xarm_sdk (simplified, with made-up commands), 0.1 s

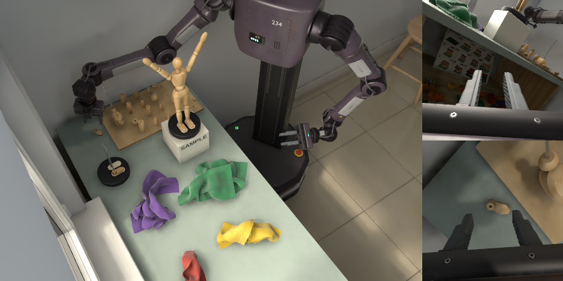R 546 -565 821, -2 -12 -99, -40 91 -10, 55. L 192 149 703, 64 -76 12, -72 -54 43, 30. Base. Camera 1274 391 2207, -51 -28 -82, -46 89 -2
right.set_servo_cartesian([546.1, -565.3, 820.5, -174.2, -3.5, -156.5])
right.set_gripper_position(425)
left.set_servo_cartesian([192.2, 148.5, 702.8, 74.8, -63.8, 53.6])
left.set_gripper_position(231)
base.move(0.0, 0.0, 0.0)

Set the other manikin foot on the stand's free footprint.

right.set_servo_cartesian([546.6, -566.5, 823.1, -173.2, -5.8, -148.1])
left.set_servo_cartesian([192.1, 148.5, 702.8, 74.9, -63.8, 53.6])
